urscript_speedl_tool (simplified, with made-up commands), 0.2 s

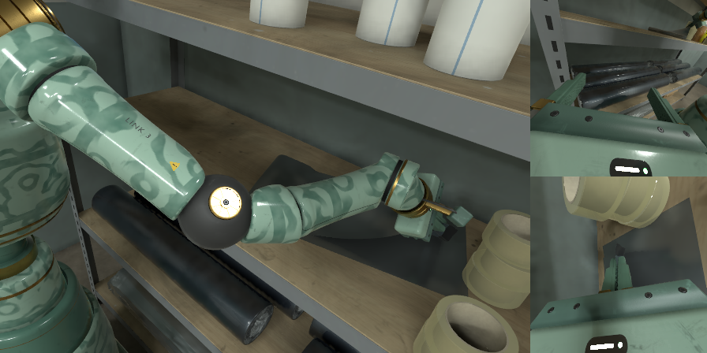R 383 410 528, 73 61 31, -28 68 -68, 2. L -641 572 869, 96 11 27, 27 4 -96, 110. Camera 1397, 6 54 84, 99 -11 0

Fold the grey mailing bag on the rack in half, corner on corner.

right: speedl(in_tool([0.027, 0.047, 0.041, -0.05, 0.04, -0.06]), a=5)
right: rq_move(255)
left: speedl(in_tool([0.000, 0.000, 0.000, 0.00, 0.00, 0.00]), a=5)
left: rq_move(0)
